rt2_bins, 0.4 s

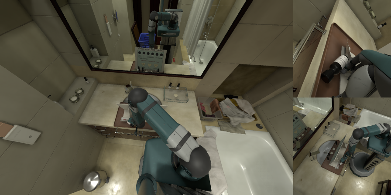R 344 357 807, 18 -11 -98, 38 92 -3, 42, tips 15 6 124, 14 84 125, 6 44 74. Base. Head 8 55. Camera 12 184 1754, 57 8 -82, 14 -99 0

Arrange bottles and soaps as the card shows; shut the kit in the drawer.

0 128 128 128 128 128 128 153 128 128 128 128 129 128 128 128 128 128 128 128 128 128
